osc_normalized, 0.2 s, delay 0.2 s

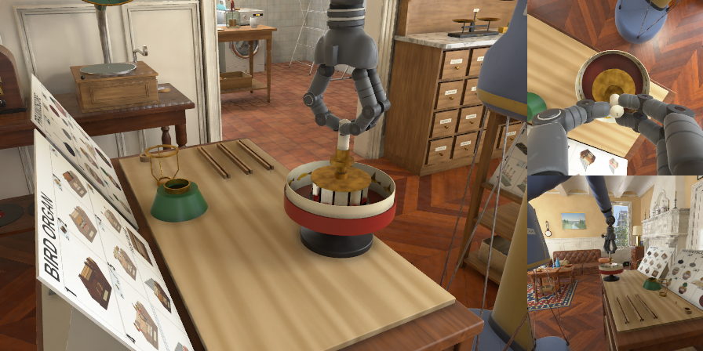R 688 71 236, -5 3 -100, -51 86 5, 7, tips 0 -17 158, 15 14 160, -15 12 160. Camera 1069 731 493, -30 -86 -42, -94 33 0

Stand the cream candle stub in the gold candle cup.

[0.002, -0.004, -0.003, 0.000, 0.000, 0.000, 1.00, 0.000, 0.000, 0.000, 0.000, 0.000, 0.000, 0.000, -0.006, -0.001]
